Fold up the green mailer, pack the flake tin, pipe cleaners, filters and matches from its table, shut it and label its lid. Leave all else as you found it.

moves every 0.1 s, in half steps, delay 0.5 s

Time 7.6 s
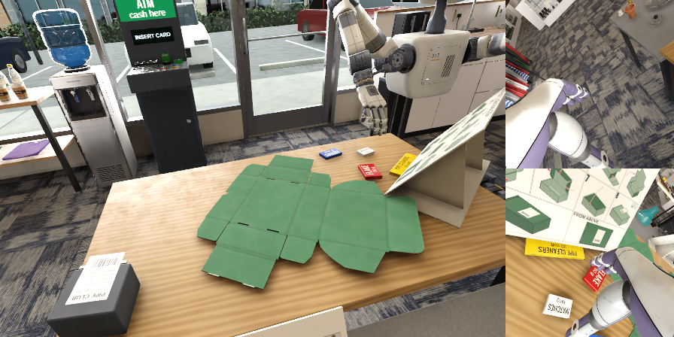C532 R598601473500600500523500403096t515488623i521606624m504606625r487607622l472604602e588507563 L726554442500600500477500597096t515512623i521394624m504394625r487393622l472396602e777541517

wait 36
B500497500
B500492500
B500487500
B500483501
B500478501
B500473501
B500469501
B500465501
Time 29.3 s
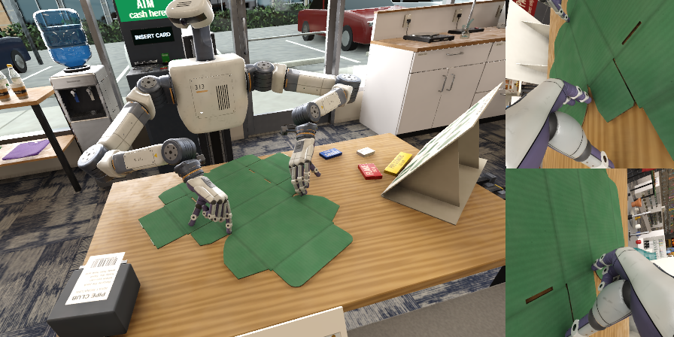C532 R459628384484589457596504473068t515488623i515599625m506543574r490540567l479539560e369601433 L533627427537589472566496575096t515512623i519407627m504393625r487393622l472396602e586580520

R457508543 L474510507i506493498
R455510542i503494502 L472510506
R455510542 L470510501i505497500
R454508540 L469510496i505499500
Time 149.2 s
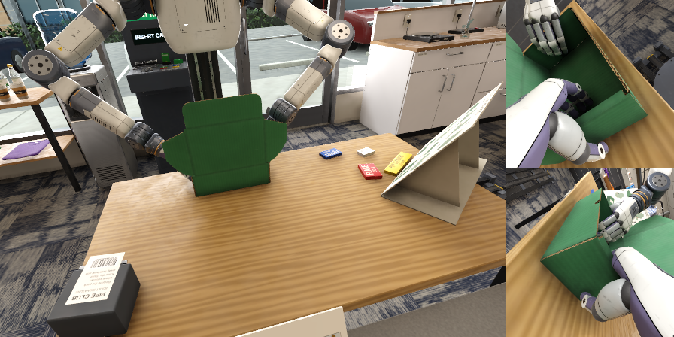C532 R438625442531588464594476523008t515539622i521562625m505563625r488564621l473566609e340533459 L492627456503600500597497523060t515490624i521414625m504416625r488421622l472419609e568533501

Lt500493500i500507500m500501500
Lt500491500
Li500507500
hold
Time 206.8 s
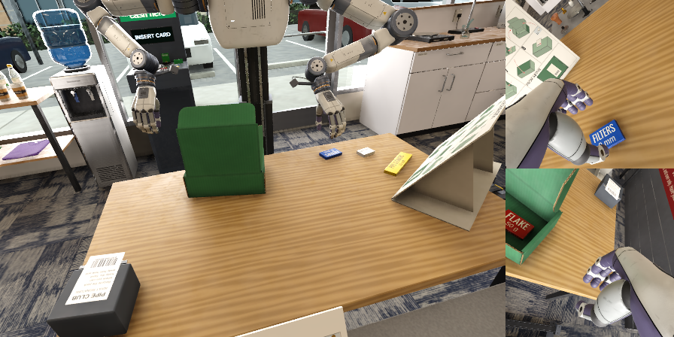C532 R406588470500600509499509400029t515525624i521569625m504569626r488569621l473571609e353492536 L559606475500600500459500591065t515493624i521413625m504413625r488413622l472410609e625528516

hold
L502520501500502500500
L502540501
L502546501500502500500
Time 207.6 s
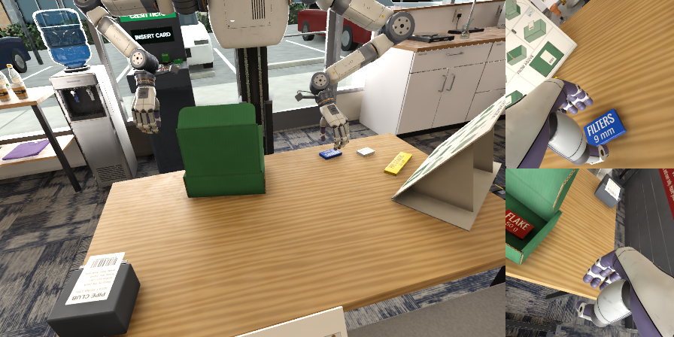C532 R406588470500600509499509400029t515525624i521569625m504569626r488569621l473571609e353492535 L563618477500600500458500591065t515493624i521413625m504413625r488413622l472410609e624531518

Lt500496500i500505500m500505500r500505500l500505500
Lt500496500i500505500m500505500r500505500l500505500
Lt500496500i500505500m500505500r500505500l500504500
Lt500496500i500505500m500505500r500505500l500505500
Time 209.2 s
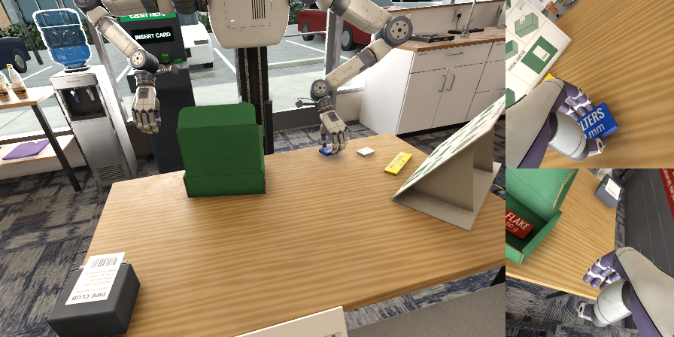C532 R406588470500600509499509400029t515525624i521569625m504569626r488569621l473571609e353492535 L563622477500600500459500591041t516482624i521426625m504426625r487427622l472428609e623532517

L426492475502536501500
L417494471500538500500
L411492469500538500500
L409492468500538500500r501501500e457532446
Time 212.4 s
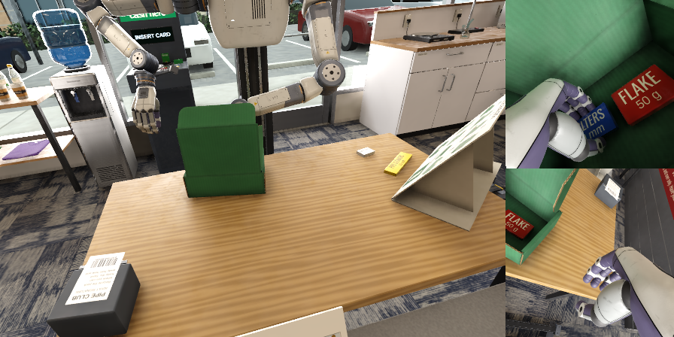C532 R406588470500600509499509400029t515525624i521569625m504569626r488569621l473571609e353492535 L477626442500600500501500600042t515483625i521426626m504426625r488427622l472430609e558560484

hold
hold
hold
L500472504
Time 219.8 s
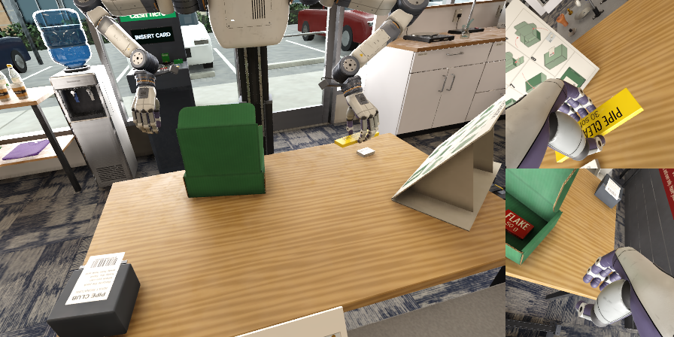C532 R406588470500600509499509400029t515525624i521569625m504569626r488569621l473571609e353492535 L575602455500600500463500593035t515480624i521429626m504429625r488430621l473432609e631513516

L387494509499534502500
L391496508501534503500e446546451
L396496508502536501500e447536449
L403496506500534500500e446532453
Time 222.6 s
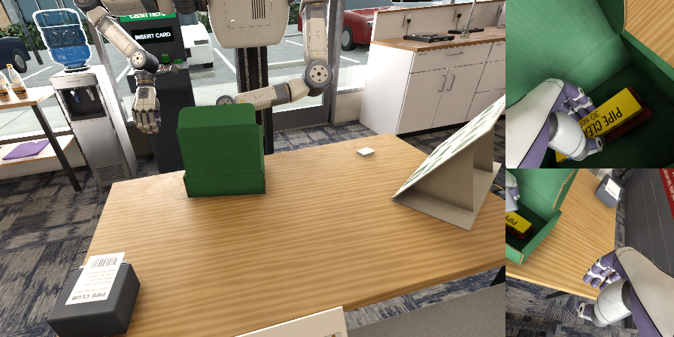C532 R406588470500600509499509400029t515525624i521569625m504569626r488569621l473571609e353492535 L466623442499600500501500600036t515480624i521429626m504429625r487430622l473432609e548560483

Li500496500
hold
hold
hold
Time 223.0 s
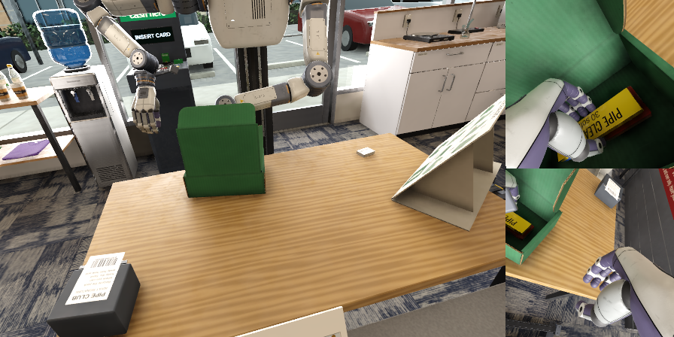C532 R406588470500600509499509400029t515525624i521569625m504569626r488569621l473571609e353492535 L466623442499600500501500600044t515484625i521425626m504425625r487426622l472428609e548560483

hold
L501474503e504492489
L500446506t500502500i500497500m500497501r500497500l500497500e509488482
L500418517e511486483
L503410531501502498500i500498500r500498500e513490488
L511420554501506498500m500499500e521496496
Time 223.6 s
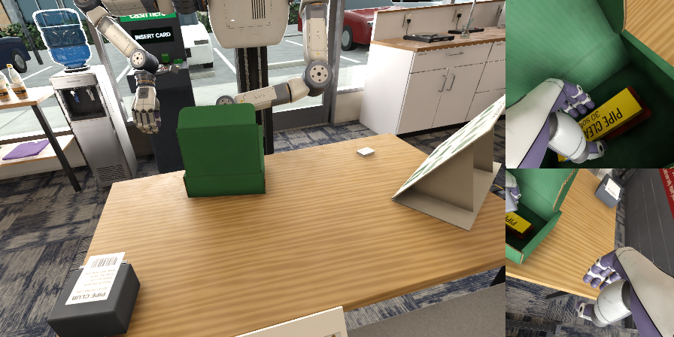C532 R406588470500600509499509400029t515525624i521569625m504569626r488569621l473571609e353492535 L466623442499600500501500600052t515487625i521420626m504420625r487419622l472418609e548560483

L526444569500510500500e535504503
L558466560500514500500e568500508
L588486537501516498500e598492507
L607496519501516498500e618480511
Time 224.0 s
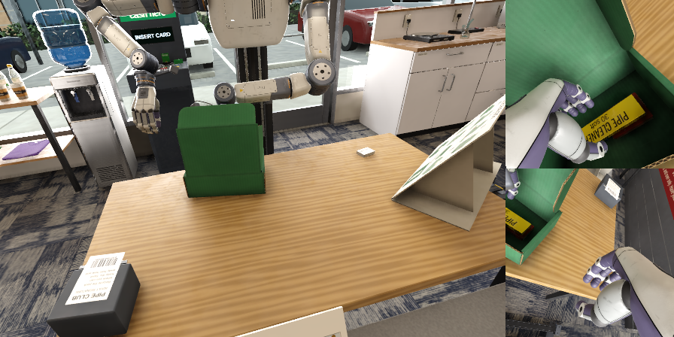C532 R406588470500600509499509400029t515525624i521569625m504569626r488569621l473571609e353492535 L466610445499600500501500600056t515488625i521417626m504418626r487417622l472415609e550558481

L608500509502514501500e623472515
L607500506502514501500e621464520
L607502506500512500500e618456528
L607502508500512500500e615448535
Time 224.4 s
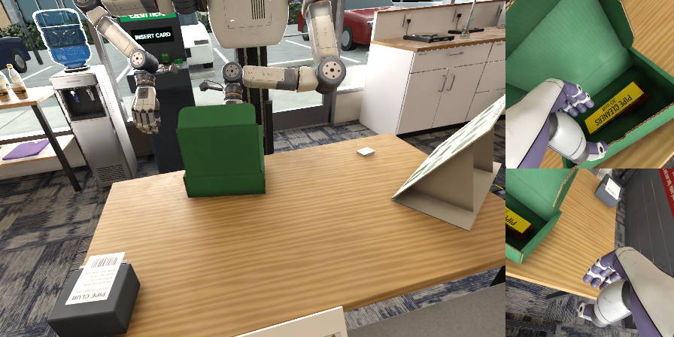C532 R406588470500600509499509400029t515525624i521569625m504569626r488569621l473571609e353492535 L474599456500600499509501600057t515489625i521417626m504417626r487417622l472415609e558558481

L608502509501510498500e610442542
L607502513501498498500e597448549
L608504515500486500500e585450557
L607506517502476501500e575452560
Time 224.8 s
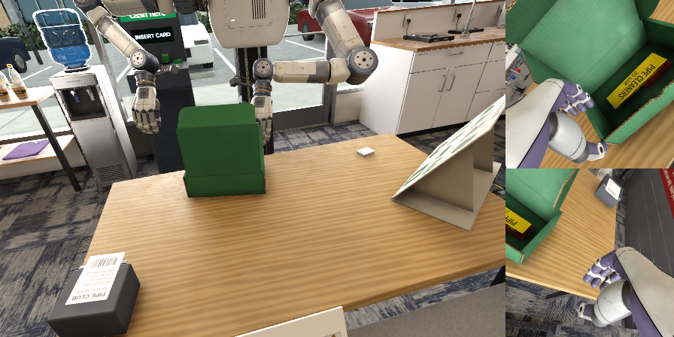C532 R406588470500600509499509400029t515525624i521569625m504569626r488569621l473571609e353492535 L497599459499600500520500598057t515489625i521417626m504417626r487417622l472415609e583552484

L603504517500472500500e564452560
L607506519500472500500e560446560
L607506519500472500500e554442558
L607506517500472500500e549438556
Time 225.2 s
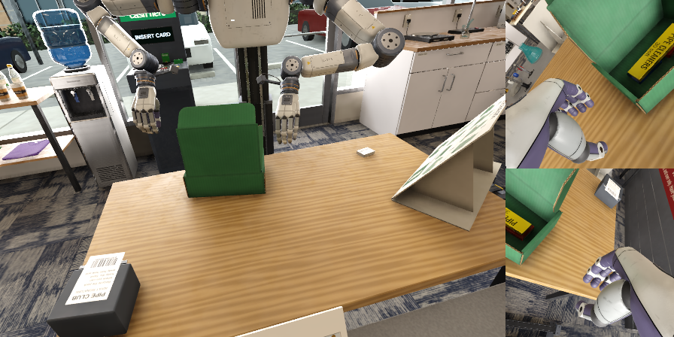C532 R406588470500600509499509400029t515525624i521569625m504569626r488569621l473571609e353492535 L520600461500600500522500598057t515489625i521417626m504417626r487417622l472415609e606541493

L607506519500472500500e541434553
L606506521501472498500
L607506519501472498500
L603504517500474500500
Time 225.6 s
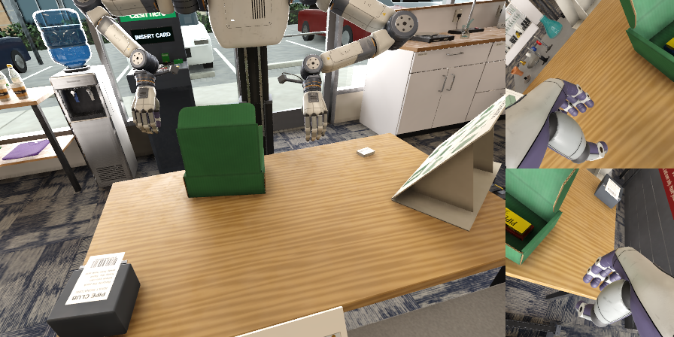C532 R406588470500600509499509400029t515525624i521569625m504569626r488569621l473571609e353492535 L543601465499600500503500600057t515489625i521417626m504417626r487417622l472415609e621530506

L603506517500472500500
L595506516500470500500
L578512514500470500500
L568536512501480498500
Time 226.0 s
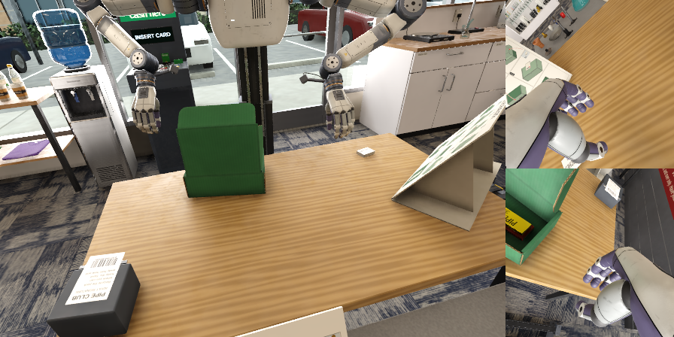C532 R406588470500600509499509400029t515525624i521569625m504569626r488569621l473571609e353492535 L563602469500600500484500599057t515489625i521417626m504417626r487417622l472415609e630516518

L558558510
L534564507
L512556503
L500532500
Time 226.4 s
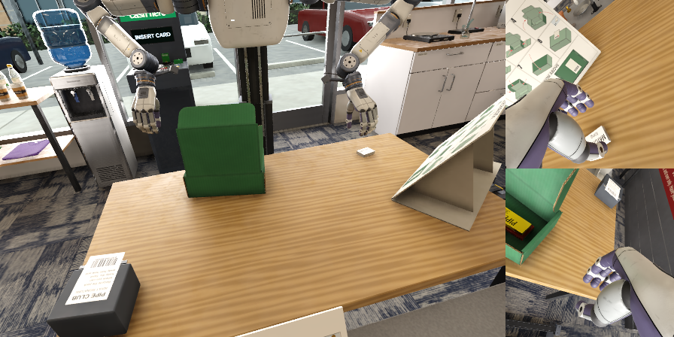C532 R406588470500600509499509400029t515525624i521569625m504569626r488569621l473571609e353492535 L586603473499600500462500592057t515489625i521417626m504417626r487417622l472415609e634503526

hold
hold
hold
L500520500
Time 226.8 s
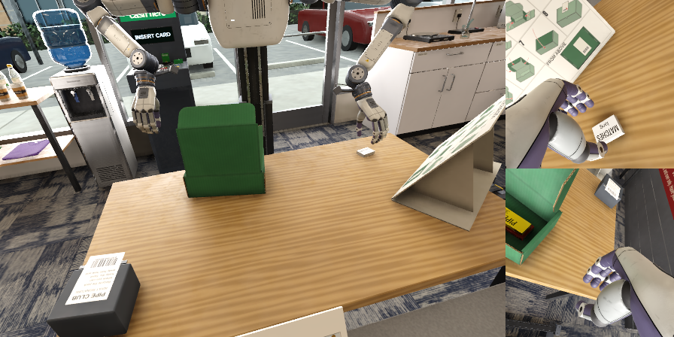C532 R406588470500600509499509400029t515525624i521569625m504569626r488569621l473571609e353492535 L596614475500600500456500590057t515489625i521417626m504417626r487417622l472415609e634504526

L499540502500502500500
L499546502
L500540500t500495500i500505500m500505500r500505500l500504500
L500528500
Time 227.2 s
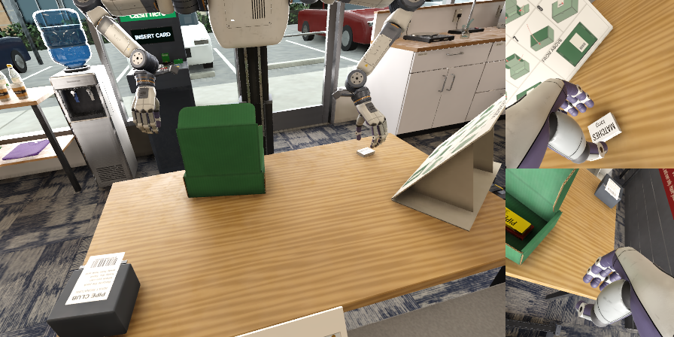C532 R406588470500600509499509400029t515525624i521569625m504569626r488569621l473571609e353492535 L596617475500600500456500590057t515489625i521417626m504417626r487417622l472415609e633507525

L500516500i500505500m500506500r500505500l500504500e497508490
Lt500496500i500505500m500506500r500505500l500504500
Lt500496500i500506500m500506500r500505500l500504500
Lt500496500i500506500m500506500r500505500l500504500
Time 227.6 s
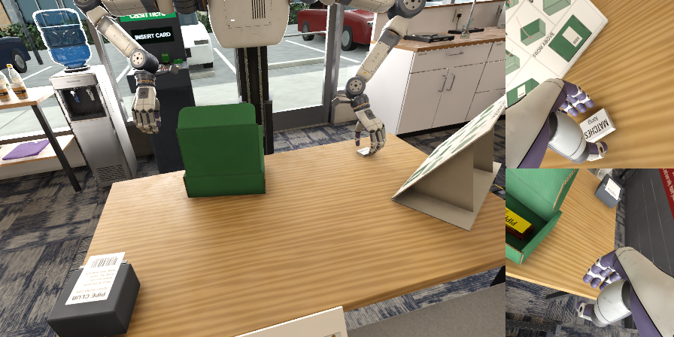C532 R406588470500600509499509400029t515525624i521569625m504569626r488569621l473571609e353492535 L596624475500600500457500590057t515489625i521417626m504417626r487417622l472415609e632512524

Lt500496500i500506500m500506500r500505500l500504500
Lt500495500i500506500m500506500r500505500l500504500
Lt500499500i500507500m500506500r500505500l500504500
Lt500497499i500502499m500501499r500508500l500510500
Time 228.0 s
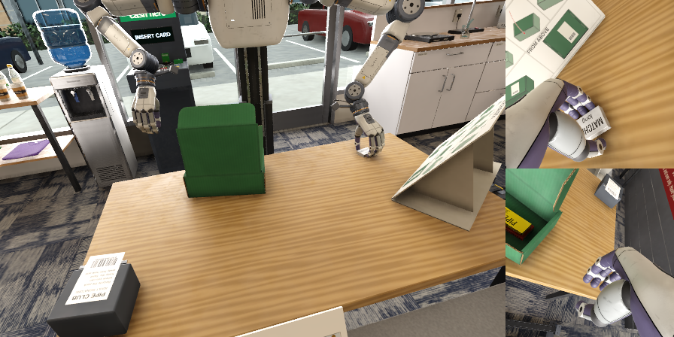C532 R406588470500600509499509400029t515525624i521569625m504569626r488569621l473571609e353492535 L595628475500600500457500590044t515483625i521424626m504425626r487423622l472420610e631515523

Lt500492499i500503499m500501499r500506500
L500496500t501485497i500503498
L500474500i500505499m500502499r500502499
L500448500t500486497i500507499m500503499r500503499l500501500
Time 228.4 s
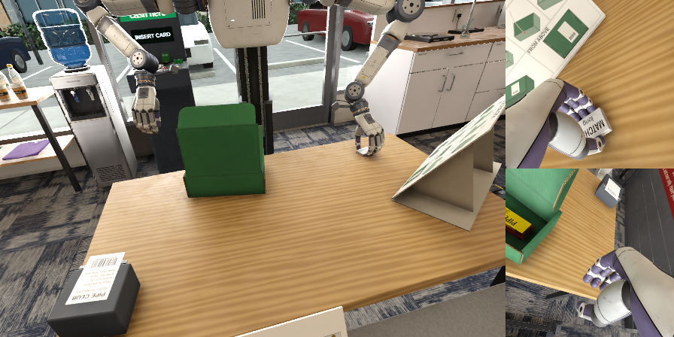C532 R406588470500600509499509400029t515525624i521569625m504569626r488569621l473571609e353492535 L596628475500600500457500590035t515481625i521430626m504431626r487430622l472425610e631515523

L498420499m500504499
L490406498t499488498
L466414493500504500500r501503499
L442434490500508500500t498487498
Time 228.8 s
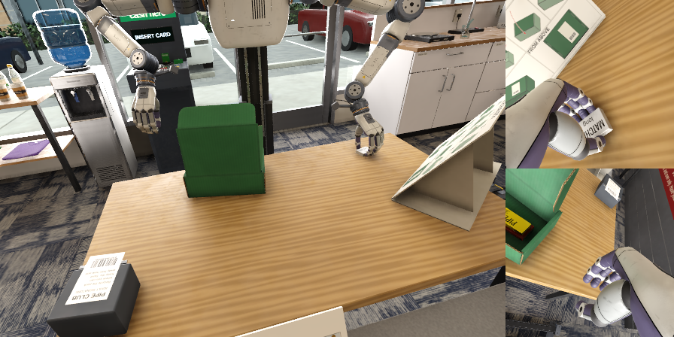C532 R406588470500600509499509400029t515525624i521569625m504569626r488569621l473571609e353492535 L596627475500600500457500590034t516480625i521431625m504431626r487433622l472434610e631515523

L426462486499518502500
L418482484499528502500
L410494483500530500500
L402496482500528500500
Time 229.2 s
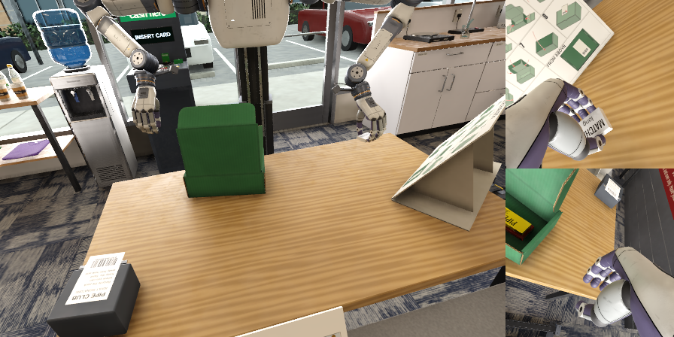C532 R406588470500600509499509400029t515525624i521569625m504569626r488569621l473571609e353492535 L594610475500600500457500590034t516480624i521431626m504431625r487433622l472435610e634504526

L396496480500526500500e477566456
L394494479500526500500e471566450
L393494481500528500500e463566447
L393496481500528500500e459564445
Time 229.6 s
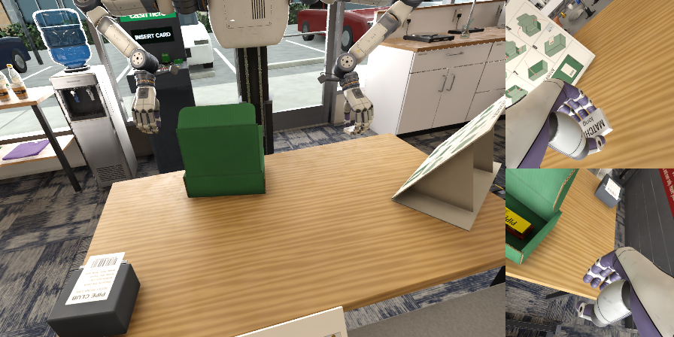C532 R406588470500600509499509400029t515525624i521569625m504569626r488569621l473571609e353492535 L578602472500600500472500596034t515480625i521431626m504432625r488433622l472435610e634505525

L395496482501526503500
L395496482501526503500
L396494480500528500500
L396494480500528500500
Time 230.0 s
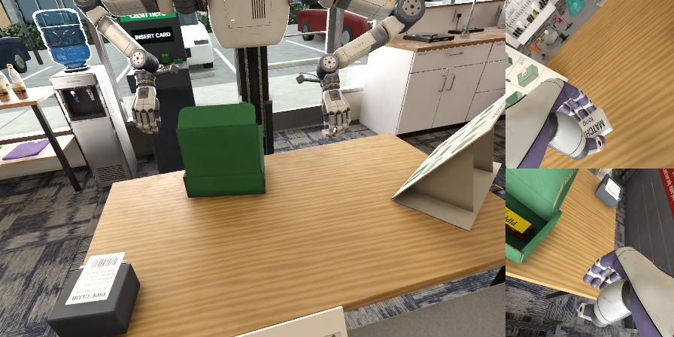C532 R406588470500600509499509400029t515525624i521569625m504569626r488569621l473571609e353492535 L556601468500600500491500600034t515480625i521431626m504432625r488433622l472435610e629518516

L395494482500522500500e428546437
L396496486500514500500e419546440
L394498490499504502500e407550448
L393498492499494502500e397554457
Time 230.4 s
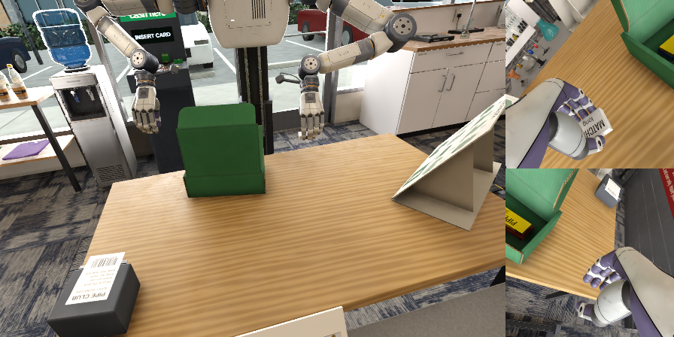C532 R406588470500600509499509400029t515525624i521569625m504569626r488569621l473571609e353492535 L534600464499600500511500599034t515480625i521431626m504432625r488433622l472435610e619532505

L395498493500490500500e389552464
L395498495500488500500e384546473
L394500496500488500500e382538479
L395500495498488499500e381530485
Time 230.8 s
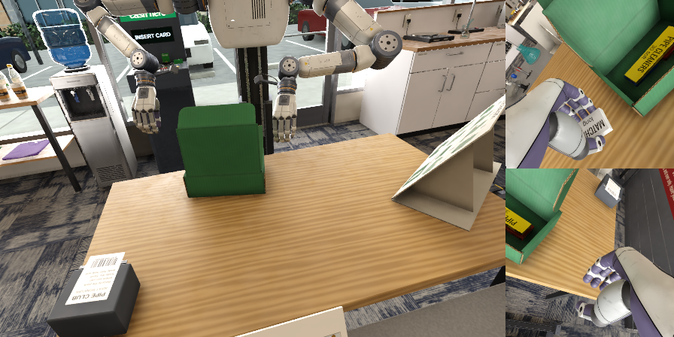C532 R406588470500600509499509400029t515525624i521569625m504569626r488569621l473571609e353492535 L512599460500600501524499597034t515480625i521431626m504432625r488433622l472435610e604542492

L393500492498486499500e379522490
L396502486499484502500e384514495
L413514465499486502500
L436528444500490500500
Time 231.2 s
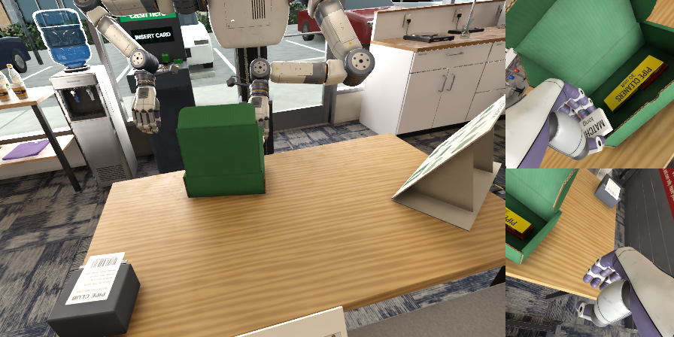C532 R406588470500600509499509400029t515525624i521569625m504569626r488569621l473571609e353492535 L489599459500600501517499598034t515480625i521431626m504432625r488433622l472435610e581553484

L466550435500492500500
L490568438499494502500
L502570458e490502503
L504558480e494502504
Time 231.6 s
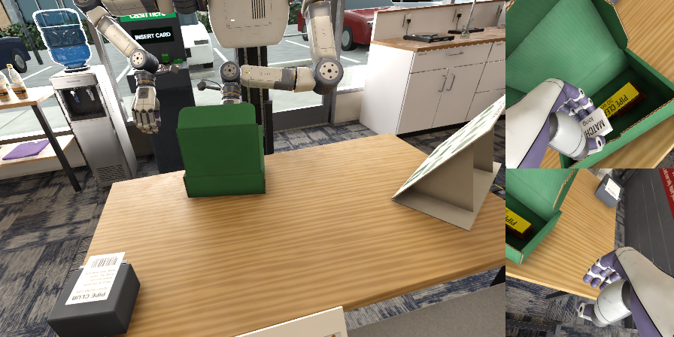C532 R406588470500600509499509400029t515525624i521569625m504569626r488569621l473571609e353492535 L467600456500600500507500600034t515480625i521431626m504432625r488433622l472435610e556558481

L503540493
L503526499
L500516500
L500510500t499490498i499505499m501502500r500502499
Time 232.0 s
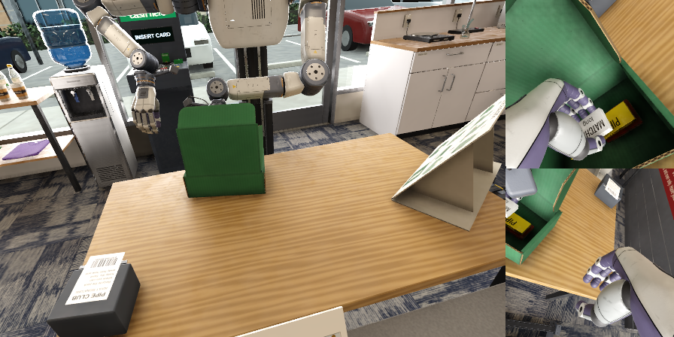C532 R406588470500600509499509400029t515525624i521569625m504569626r488569621l473571609e353492535 L461611443500600501501499600034t515480625i521431626m504432625r488433622l472435610e544558481

Lt500497500i500502500m500501500r500501500
Lt500501500i500499500m500499500r500499500l500499500
Lt500503500i500497500m500497500r500497500l500496500
Lt500505500i500495500m500495500r500495500l500494500
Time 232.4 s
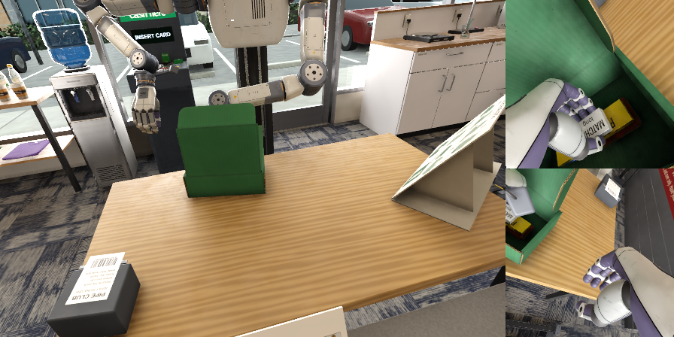C532 R406588470500600509499509400029t515525624i521569625m504569626r488569621l473571609e353492535 L461618442499600500502500600034t515480625i521431626m504432625r488433622l472435610e543558482

Lt500508499i500489499m500490499r500489500l500485500
Lt500503499i500492499
Lm500495500
Lt500498500i500499500
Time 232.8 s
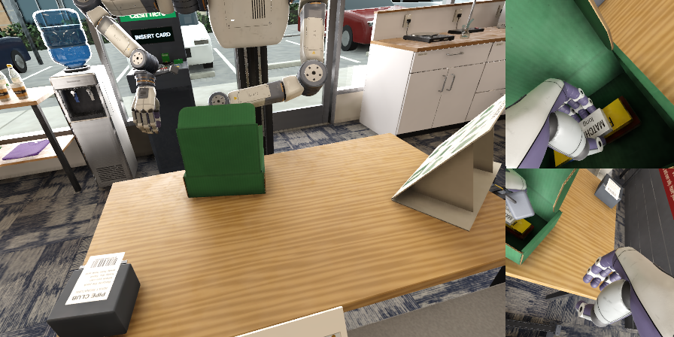C532 R406588470500600509499509400029t515525624i521569625m504569626r488569621l473571609e353492535 L461620442499600500502500600036t515482625i521430626m504431626r487432622l472435610e543559482

Li500501500
hold
hold
R499492491t500488500i500512500m500512500r500512500l500512500 L500476504
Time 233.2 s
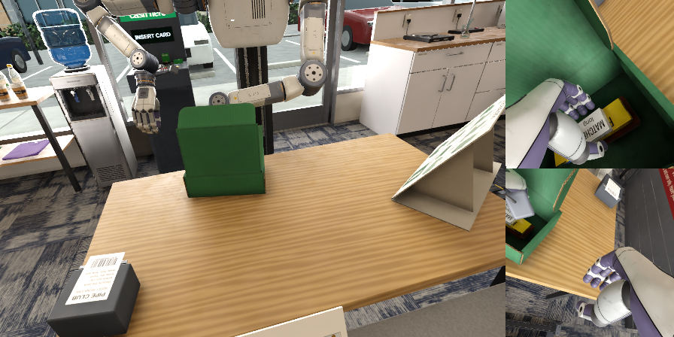C532 R406588470500600509499509400029t515525624i521569625m504569626r488569621l473571609e353492535 L461620442499600500502500600051t515487624i521421625m504421625r487422622l472420610e543559482

R497482481498498499500t500484500i500516500m500515500r500516500l500516500 L502448512
R494472472496496500500m500514500r500512500 L500428526e512492487
R495468470496494500500r500507500 L503422542501502498500e511494489
R494464465496494499500 L512432563501506498500e519500497
R493464465496494499500 L526448571500510500500t500495500i500505500m500506499r500506500l500504500
R494464465496494500500 L550472552496518500500
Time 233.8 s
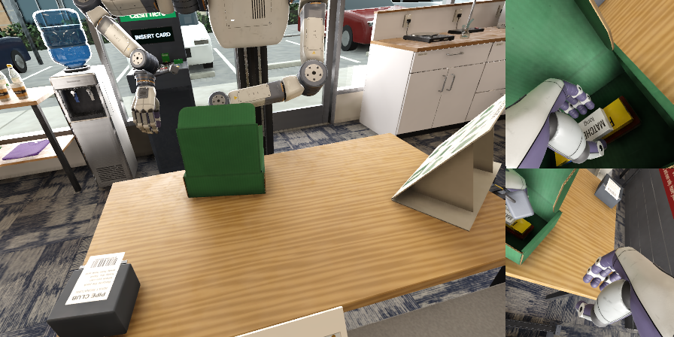C532 R406587470500600509499509400032t515523624i521570626m504571626r488571622l473573609e353492535 L461618442499600500502500600050t515486624i521421625m504421626r487421622l472419610e544559482

R494464465496494500500 L572486529493524501500t500495500m500505500
R494464465 L592494511493526501500t499500500i500499500m500499500l500503500e617480497
R494466465498496499500 L601496506493526501500t500493499i500503500m500501500e627468499
R495466464496494499500 L604496505490526503500t500498500i500502500m500501500e633460508
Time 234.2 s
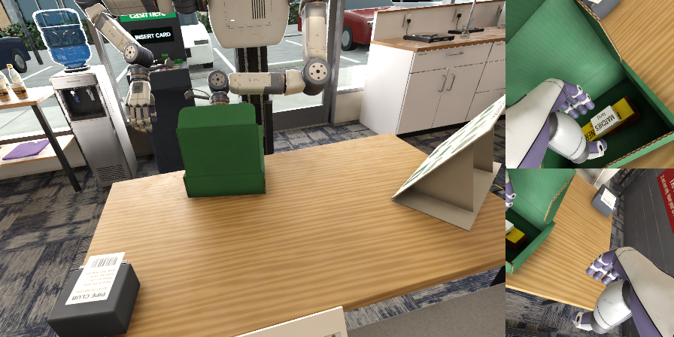C532 R405581463500600507503507400060t515509624i521584625m504584626r487584622l473587609e353491537 L462603451500600500503500600050t515486624i521421625m504421626r487421622l472419610e547558480

R493466465496494500500 L603496507490526503500t501492499i500504500m500503500e632452520
R492464467496494500500 L601494506492526503500t500501500i500499500m500499500e628442530
R499462465496494500500 L595494504492526503500t500493499i500504500m500502500r500504500l500504500e621434536
R526454461492490499500 L569494493491528505500t499499501i500503500m500504500
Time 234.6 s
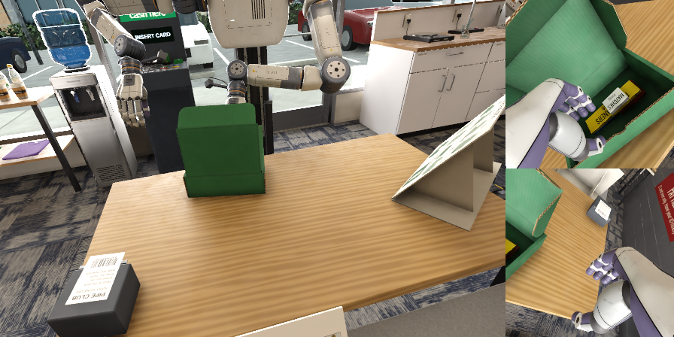C532 R403573456500600504507504400061t515509624i521584625m504584626r487585622l473587609e353491537 L476598458498600495519505598040t515481624i521426625m504426625r487426622l472423610e565557481

R556446458490486498500 L540490480493530508500t500492499i500505500m500503500
R571446457490484498500 L524490473492532510500t500501501i500501500m500502500
R577450458490486498500 L521490470492532510500t501492498i500505499m500502499
R584462462494490500500 L522490472492532510500t500504501i500499500m500501500
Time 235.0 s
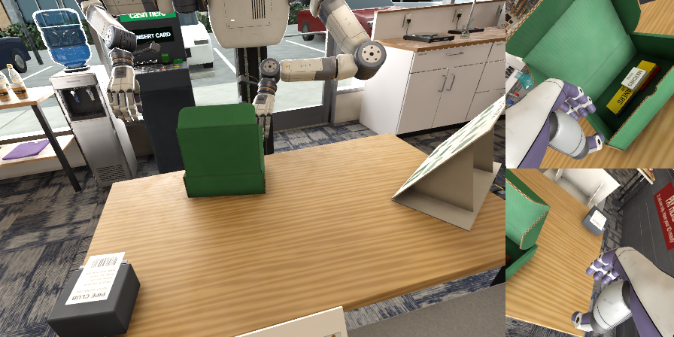C532 R402566448500600502511502401061t515509624i521584625m504584626r487585622l473587609e353491536 L497597459495599489537512592033t516476624i521428625m504428625r487427622l472425610e593547485

R591474465496494500500 L521488474492532510500
R596484469 L521488474491532512500
R598492470e534510393 L521488474491532512500
R599498473e540510393 L519490475492532510500
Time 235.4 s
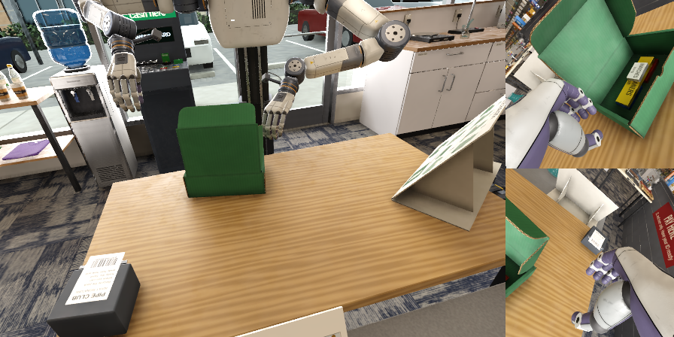C532 R412555439501600495520495402061t515509624i521584625m504584626r487585622l473587609e353492528 L508595456487598485555520581025t515471624i521432625m504431625r487430622l472429610e609534490

R599500473e554512392 L516490476492532510500
R600504475e560516397 L512490475491532512500
R599508479e566516406 L509488473492532510500
R602514482e570518412 L492482460493524506500
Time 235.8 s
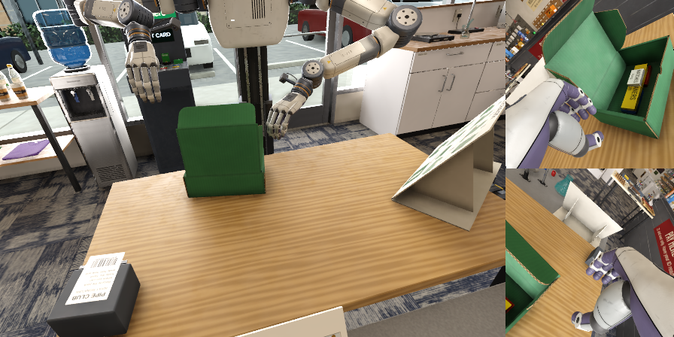C532 R431549432502600492525491404061t515509624i521584625m504584626r487585622l473587609e356495509 L512593451476596483571529564028t515474624i521432625m504431625r487430622l472429610e617525492

R592522485 L476476447496512505500
R564532491 L466478450499504502500
R532538496 L467484463
R509526499 L477490482
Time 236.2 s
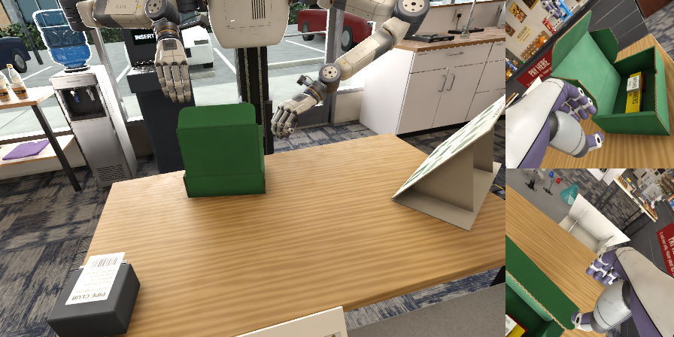C532 R452549426502600492525492403061t515509624i521584625m504584626r487585622l473587609e367497486 L515590445466592483581538544029t515475624i521431625m504431625r487430622l472429610e619517490

L491496496500500500500
L499498502
L502500501
R500500500
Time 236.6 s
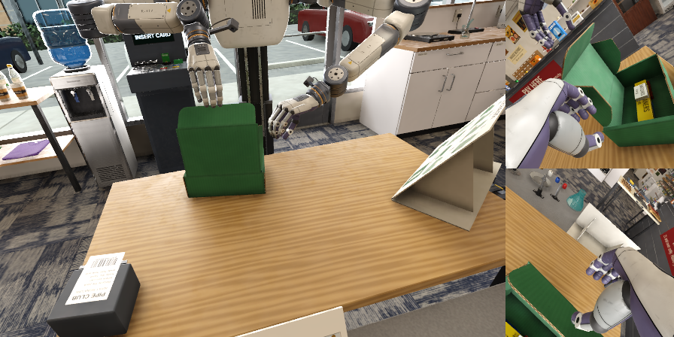C532 R470553423502600492525492403061t515509624i521584625m504585626r487585622l473587609e382502471 L512586436460590485584543533029t515475624i521431625m504431625r487430622l472429610e615512481

hold
R496500499
hold
hold
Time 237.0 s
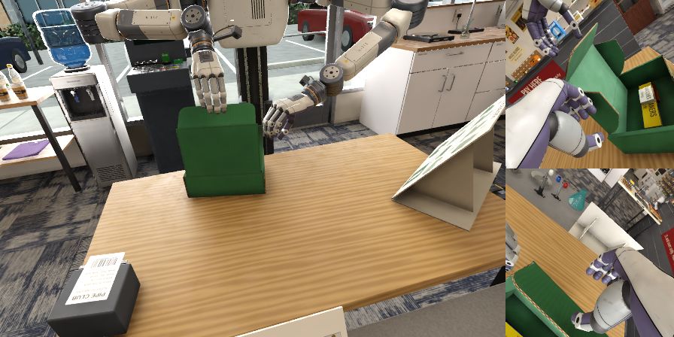C532 R471557423502600492525491403061t515509624i521584625m504585626r487585622l473587609e383504470 L509585434461591485584542533029t515475624i521431625m504431625r487430622l472429610e612511478

hold
R499522508 L484502502
R499544519 L467502506
R499548534 L470506516
